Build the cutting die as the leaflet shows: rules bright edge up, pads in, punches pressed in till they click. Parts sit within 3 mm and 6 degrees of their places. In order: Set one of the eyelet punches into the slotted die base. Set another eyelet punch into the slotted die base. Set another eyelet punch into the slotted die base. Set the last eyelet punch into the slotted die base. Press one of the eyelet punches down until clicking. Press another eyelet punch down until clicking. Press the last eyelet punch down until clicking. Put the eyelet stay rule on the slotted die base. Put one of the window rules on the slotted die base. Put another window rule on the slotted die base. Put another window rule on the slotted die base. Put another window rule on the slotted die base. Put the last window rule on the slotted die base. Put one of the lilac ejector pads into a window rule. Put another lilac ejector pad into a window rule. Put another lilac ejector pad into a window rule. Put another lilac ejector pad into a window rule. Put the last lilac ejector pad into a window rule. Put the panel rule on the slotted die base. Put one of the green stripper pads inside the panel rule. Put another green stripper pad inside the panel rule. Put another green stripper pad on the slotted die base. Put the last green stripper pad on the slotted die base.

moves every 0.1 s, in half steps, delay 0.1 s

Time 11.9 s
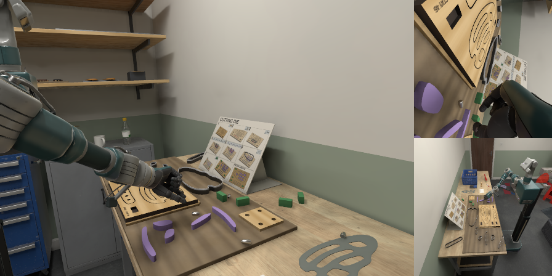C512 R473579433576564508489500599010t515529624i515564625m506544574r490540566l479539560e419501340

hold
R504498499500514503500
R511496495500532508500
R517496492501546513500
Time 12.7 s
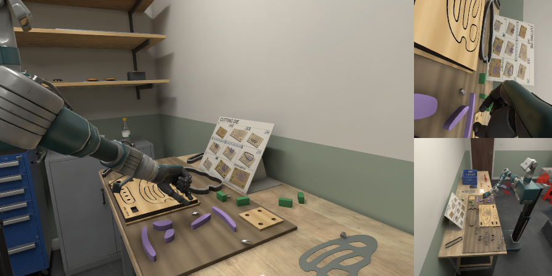C512 R479579429563574476536500593010t515529624i515564625m506544574r490540566l479539560e429502348

R529496484508564512500
R527494482511564512500
R529494481512564510500
R529496481512562510500
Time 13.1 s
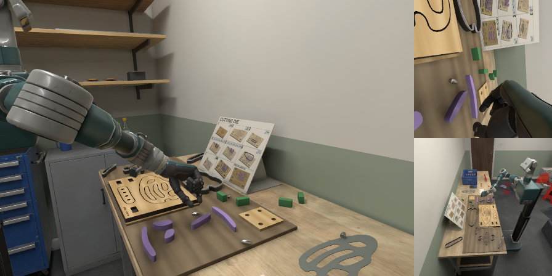C512 R485579424539582457575500567010t515529624i515564625m506544574r490540566l479539560e436503355

R529496481512562507500
R530496480515562505500
R529496478517562503500
R528496477516562502500e516502523
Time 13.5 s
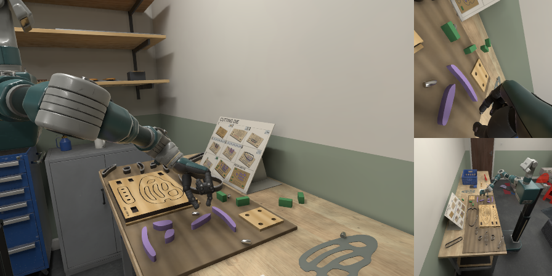C512 R491579420513588454596500526010t515529624i515564625m506544574r490540566l479539560e440504361

R526496478514564500500e518498525
R528496477516564499500e515498522
R528496477516562496500
R526494475516562493500
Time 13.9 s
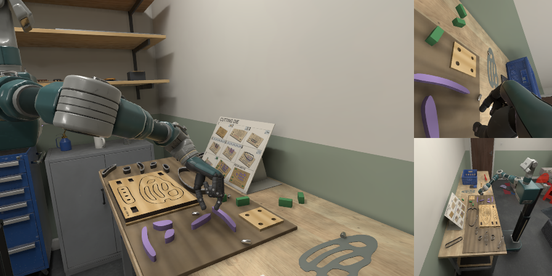C512 R497578415492593464598501479010t515529624i515564625m506544574r490540566l479539560e443504366

R525496477514562492500
R523498475513562491500
R523498475512562489500e512500522
R523496475510562488500e511498520
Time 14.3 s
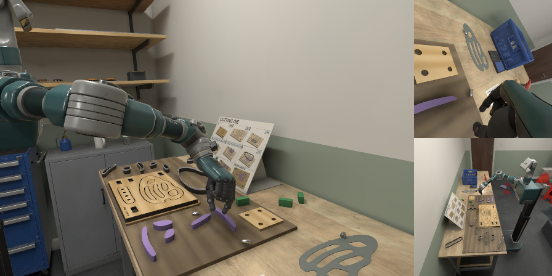C512 R502578411485597479582500442010t515529624i515564625m506544574r490540566l479539560e445505368

R525494477509562486500e511504523
R521498478509562486500e511510523
R521498478508562485500e509508522
R521496478505562482500
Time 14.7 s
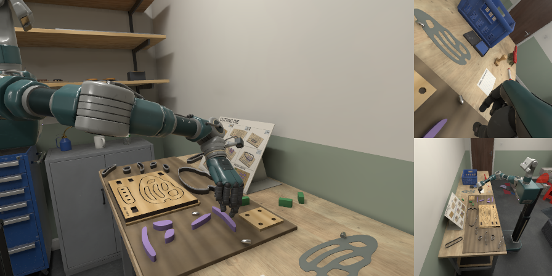C512 R508578406488599495542500409010t515529624i515564625m506544574r490540566l479539560e448506374

R521500478503560483500
R516528482500550486500
R512552486500538489500
R504562493499520493500
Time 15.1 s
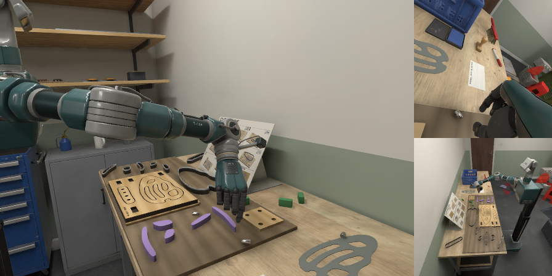C512 R513582402498600500503500400010t515529624i515564625m506544574r490540566l479539560e449511380

R500554497
R497530500
R496508501500500500500
hold
